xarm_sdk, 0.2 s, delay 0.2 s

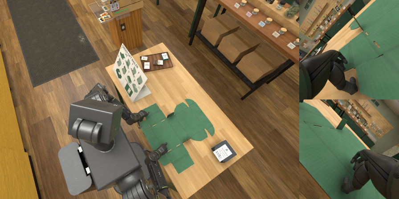R 324 -67 6, 20 4 -98, 96 19 20, 28, tips 12 12 90, 13 68 92, 5 37 62, -8 34 56, -18 33 50. L 328 214 5, 10 2 -99, -97 -24 -10, 29, tips 13 -11 91, 13 -68 91, 5 -37 62, -8 -34 56, -18 -33 50. Base. Camera 132 -170 1219, 23 38 -90, 87 -50 1
right.set_servo_cartesian([323.6, -67.3, 5.8, 168.5, 0.0, 101.1])
right.set_gripper_position(292)
right.move_thumb(12.2, 11.8, 90.3)
right.move_index(13.1, 67.5, 91.6)
right.move_middle(5.1, 36.7, 62.2)
right.move_ring(-8.3, 33.6, 55.6)
right.move_little(-18.2, 33.1, 50.5)
left.set_servo_cartesian([327.8, 214.4, 4.6, -174.1, 0.0, -76.1])
left.set_gripper_position(305)
left.move_thumb(12.9, -10.9, 90.5)
left.move_index(13.0, -68.2, 91.1)
left.move_middle(5.0, -36.7, 62.3)
left.move_ring(-8.4, -33.6, 55.6)
left.move_little(-18.3, -32.9, 50.4)
base.move(0.0, 0.0, 0.0)

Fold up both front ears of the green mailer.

right.set_servo_cartesian([323.9, -67.5, 3.8, 168.2, -0.1, 101.1])
right.set_gripper_position(311)
right.move_thumb(12.7, 9.8, 90.4)
right.move_index(12.9, 67.1, 91.4)
right.move_middle(5.1, 35.9, 62.3)
right.move_ring(-8.4, 33.7, 54.8)
right.move_little(-18.0, 33.1, 50.5)
left.set_servo_cartesian([328.2, 204.0, 3.9, -174.1, 0.1, -76.1])
left.set_gripper_position(302)
left.move_thumb(12.8, -10.8, 90.5)
left.move_index(12.9, -67.5, 91.5)
left.move_middle(5.0, -36.8, 62.9)
left.move_ring(-8.4, -33.6, 55.7)
left.move_little(-18.0, -32.1, 49.9)
base.move(0.2, 0.0, 0.0)
